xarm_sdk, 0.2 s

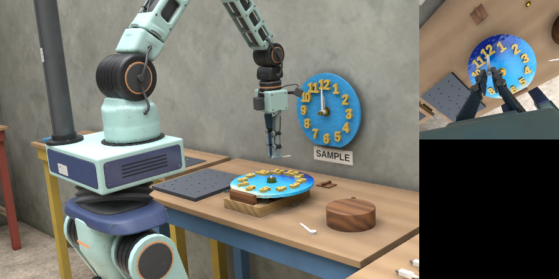R 503 13 136, 1 0 -100, -31 -95 0, 14. Base. Camera -623 -1126 535, 60 77 -21, 77 -63 -8
arm.set_servo_cartesian([503.1, 12.7, 135.8, -179.7, -0.3, -17.9])
arm.set_gripper_position(88)
base.move(0.0, 0.0, 0.0)

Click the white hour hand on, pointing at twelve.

arm.set_servo_cartesian([474.3, -4.6, 131.8, -179.7, -0.3, 3.1])
arm.set_gripper_position(1)
base.move(-0.1, 0.0, 0.0)
